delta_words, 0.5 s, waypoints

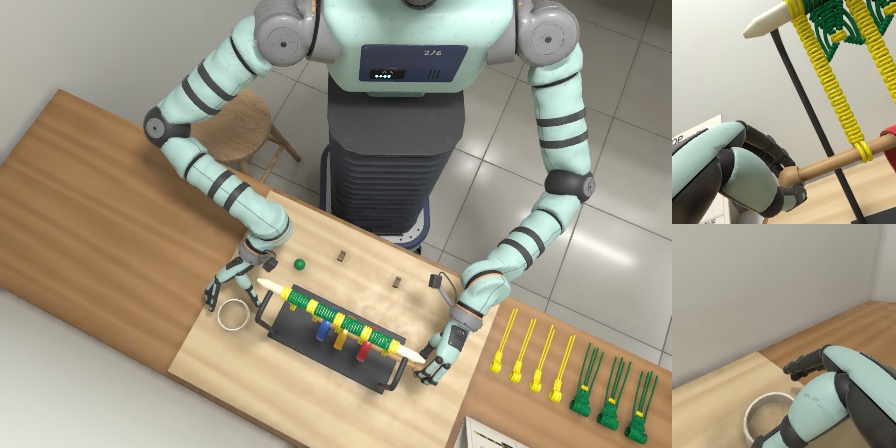R -220 1029 145, 5 65 -76, -100 0 -6, 81, tips 13 -11 103, 17 87 105, 3 90 105. L 160 958 16, -54 73 -42, 13 57 81, 17, tips 12 -25 104, 17 -55 105, 3 -55 105. Base. Camera 1895, 0 95 30, 100 0 0

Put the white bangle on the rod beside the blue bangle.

R left 10 down 2 near 2 tipaway 2 tipleft 4t500500500i500501500m500500500 L right 0 close 15t501484495i499512496m501506498 B500500500
